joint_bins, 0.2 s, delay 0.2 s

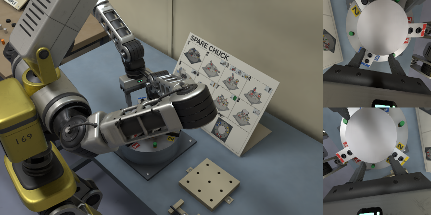R joints 126 39 -130 129 -75 54 171, 334 -122 148, 2 15 -99, 100 -9 1, 67. L joints 112 18 -112 114 -74 60 172, 344 0 148, -1 -15 -99, -100 10 0, 67. Torso joints 419. Base. Camera -145 -853 1032, 41 61 -68, 82 -57 -1

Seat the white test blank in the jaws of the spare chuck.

131 133 127 130 130 131 125 246 130 133 129 131 129 129 126 247 128 128 128 128
